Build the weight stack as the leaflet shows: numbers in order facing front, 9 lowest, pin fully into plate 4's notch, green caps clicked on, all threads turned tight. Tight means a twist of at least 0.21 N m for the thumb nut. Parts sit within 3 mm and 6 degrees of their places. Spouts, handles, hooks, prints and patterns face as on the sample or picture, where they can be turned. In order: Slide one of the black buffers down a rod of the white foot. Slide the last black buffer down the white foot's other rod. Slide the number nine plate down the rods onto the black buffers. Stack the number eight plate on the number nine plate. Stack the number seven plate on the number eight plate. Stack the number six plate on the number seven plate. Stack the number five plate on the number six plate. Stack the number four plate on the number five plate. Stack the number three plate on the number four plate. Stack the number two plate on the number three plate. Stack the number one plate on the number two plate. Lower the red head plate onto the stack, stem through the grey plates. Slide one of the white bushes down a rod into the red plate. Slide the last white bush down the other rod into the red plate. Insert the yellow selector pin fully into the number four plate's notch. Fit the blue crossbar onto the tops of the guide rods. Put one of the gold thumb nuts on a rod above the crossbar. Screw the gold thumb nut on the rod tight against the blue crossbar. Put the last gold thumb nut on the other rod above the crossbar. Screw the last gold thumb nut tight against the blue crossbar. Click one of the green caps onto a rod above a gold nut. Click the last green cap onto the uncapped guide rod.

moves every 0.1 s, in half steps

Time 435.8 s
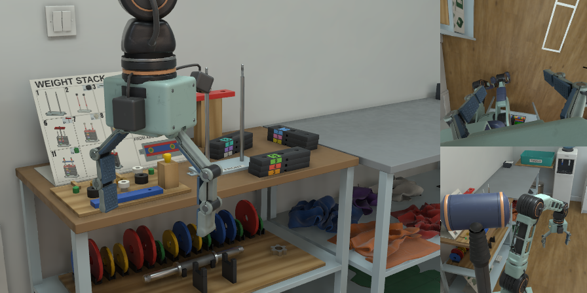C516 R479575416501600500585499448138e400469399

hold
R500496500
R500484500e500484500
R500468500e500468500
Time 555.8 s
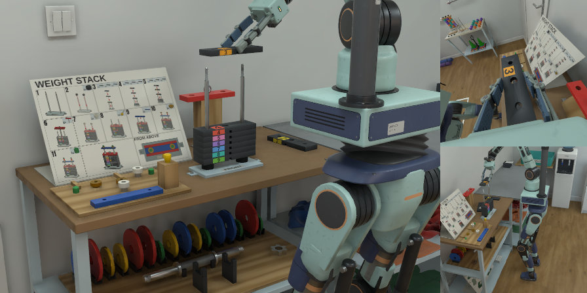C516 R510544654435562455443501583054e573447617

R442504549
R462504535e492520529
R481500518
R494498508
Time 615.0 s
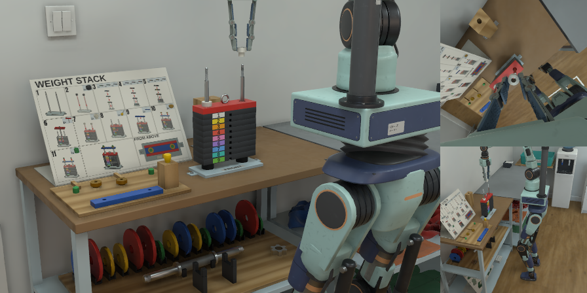C516 R517543657499600500600500505027e575439599

hold
hold
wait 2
R502514487
R502528476
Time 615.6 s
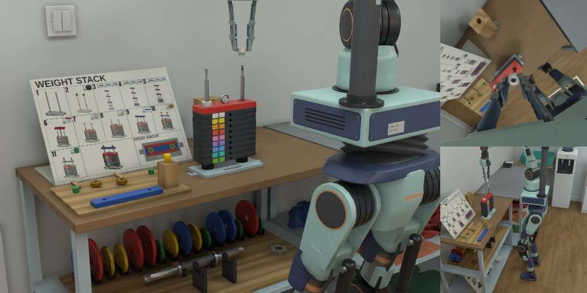C516 R517544656500600500600500505027e575439599

R501542480
R500550492
R500548500
R500540500e501508524
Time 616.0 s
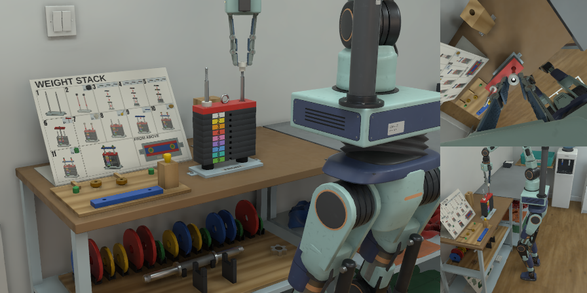C516 R517554653500600500600500505027e574440601

R500528500
R500522500
hold
hold
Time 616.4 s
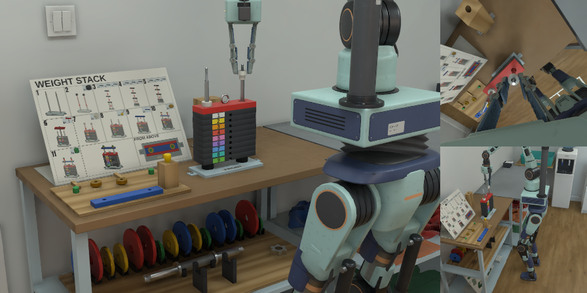C516 R517559653500600500600500505027e574441605

R500500500
hold
R500504500
R500522500
R500546500
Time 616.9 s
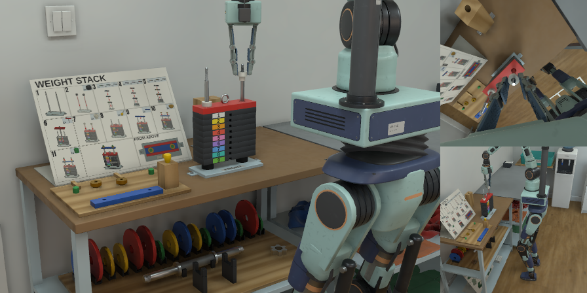C516 R517561653500600500600500505027e574442606

R499564501
R499572499
R500556500
R500534500
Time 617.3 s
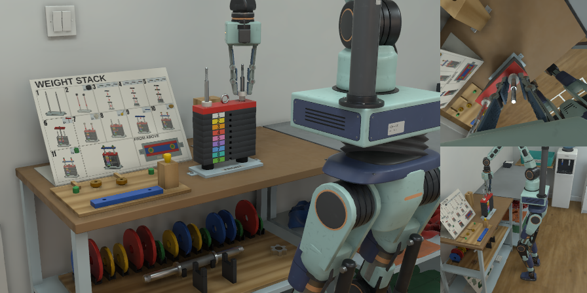C516 R517575653499600500600501505027e570446614

R500514500
hold
hold
R500512500
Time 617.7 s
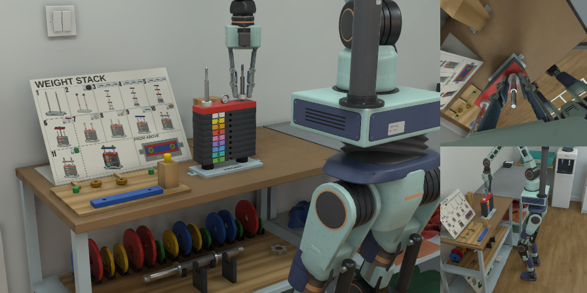C516 R517576653499600501600500505027e570446614

R500520500
R500524500
R500524500
R500524500
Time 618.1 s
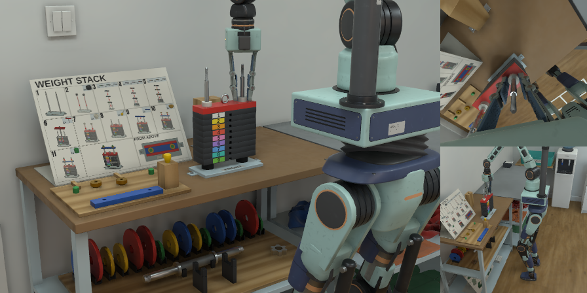C516 R517578653499600501600501505027e569447616

R500526500
hold
hold
R500518500
R500512500
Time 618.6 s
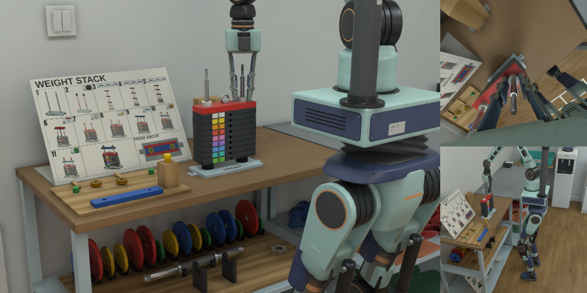C516 R517578653500600501600500505027e569448616

R500506500
R499502499
R499500499
hold
hold
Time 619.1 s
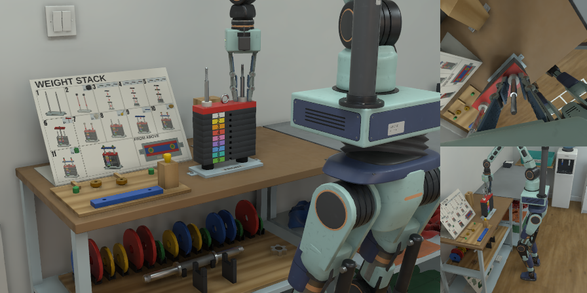C516 R517578653500600501600500505027e569447616

R500500500500500500519
hold
hold
hold
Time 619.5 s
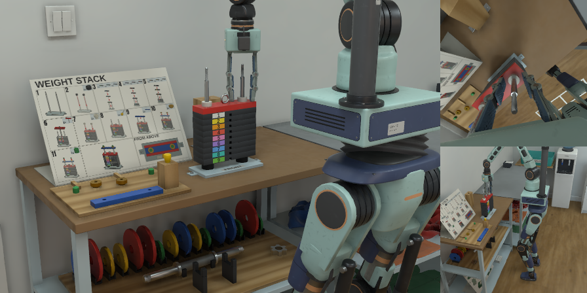C516 R517578653500600501600500505046e569447616

hold
hold
R498492507500498500500
R497478517499492501500
R490472531497484500500
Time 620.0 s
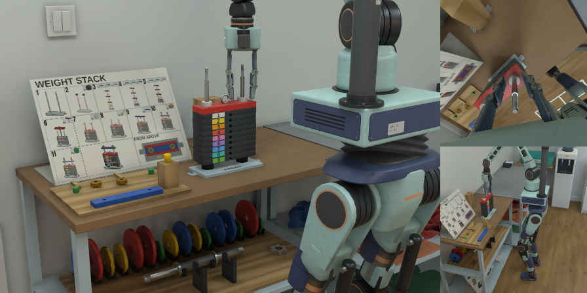C516 R517576655499600500600501508046e570447616

R484478548494474497500e506522541
R477488554492466497500
R473494553490464495500
R465498538492464494500
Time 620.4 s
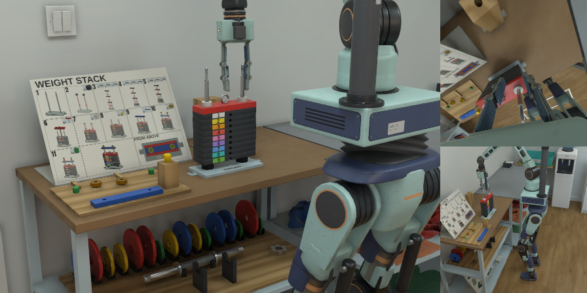C516 R513573666503600495595499531046e569454626

R455502525492466494500
R449506512492466491500
R442508496490466490500
R436510481490466490500
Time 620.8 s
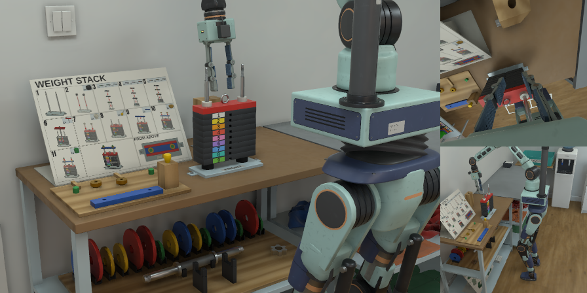C516 R501573669512599489584496555046e560464635

R430512466492468488500
R429514456492468488500
R430516448492468488500
R433516442492466488500
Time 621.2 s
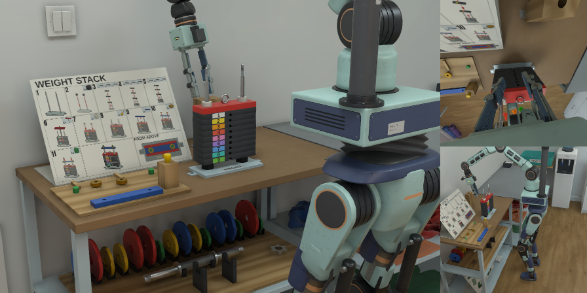C516 R486576660524596486567494574046e544475636

R437516438492466488500e427552486
R443516438493468487500e431552482
R447516437493468487500
R453516437493468487500
